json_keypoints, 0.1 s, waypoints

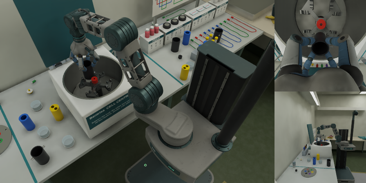R 163 -560 262, 0 0 -100, 71 -70 0, 51, tips 0 -35 157, 35 0 157, 0 35 157, -35 0 157. Base. Camera 494 269 1053, -40 -50 -77, -77 64 -1
{"arm": {"points": [163.0, -559.7, 382.2, 137.4, -534.6, 262.2, 188.3, -584.8, 262.1], "thumb": [0.0, -35.2, 156.6], "index": [35.3, 0.0, 156.7], "middle": [0.0, 35.2, 156.7], "ring": [-35.2, 0.0, 157.0]}, "base": [0.0, 0.0, 0.000]}

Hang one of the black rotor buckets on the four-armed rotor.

{"arm": {"points": [163.6, -559.1, 377.1, 142.9, -538.8, 257.1, 184.0, -579.3, 257.1], "thumb": [0.0, -17.9, 150.0], "index": [8.0, 0.0, 145.0], "middle": [0.0, 7.4, 143.8], "ring": [-6.3, 0.0, 144.0]}, "base": [0.0, 0.0, 0.001]}
